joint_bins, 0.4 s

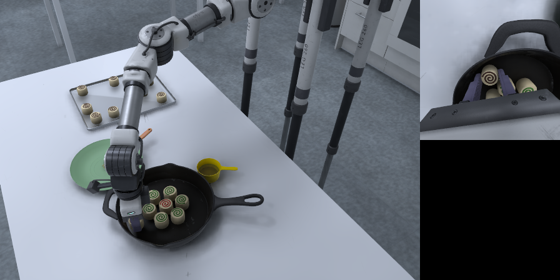R joints -2 84 -105 56 -86 74 -103, 809 323 780, 0 1 -100, -32 -95 -1, 36. Torso joints 666. Base. Camera 921 905 1590, -37 -63 -68, -87 50 0

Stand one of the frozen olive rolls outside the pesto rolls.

128 128 128 128 128 128 128 104 128 128 128 128
